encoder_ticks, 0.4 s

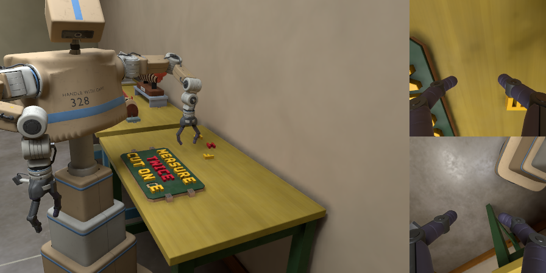R joints 103 61 -116 116 -74 -1 34, 320 -386 102, 0 0 -100, -33 94 0, 59, tips 0 -38 146, 0 37 146. L joints 85 89 -109 115 -68 -10 -13, 223 499 47, 0 0 -100, 60 80 0, 58, tips 0 37 146, 0 -37 146. Torso joints 588. Base. Camera 1115 -856 701, -47 81 -36, 85 52 5
3217,2745,727,3367,1211,2033,2433,59,0,-38,146,0,37,146,3017,3061,809,3356,1274,1936,1899,58,0,37,146,0,-37,146,588,0,0,2048

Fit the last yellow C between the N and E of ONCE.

3216,2743,727,3366,1211,2033,2433,59,0,-38,146,0,38,146,2973,3166,841,3088,1312,2052,1497,59,0,38,146,0,-38,146,588,0,0,2048
